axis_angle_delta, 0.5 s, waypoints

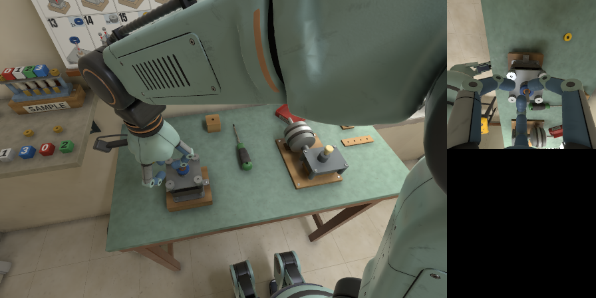R 316 276 159, 0 -1 -100, 88 -48 0, 24, tips 0 -20 133, 17 10 133, -17 10 132. Base. Camera 54 195 571, 57 -12 -81, -20 -98 0

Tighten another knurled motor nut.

position: -2.3 0.0 -2.9; rotation: 0.00 0.00 1.00 3.0; gripper: 2.4; thumb: 0.0 0.0 0.0; index: 0.0 0.0 0.0; middle: 0.0 0.1 0.0
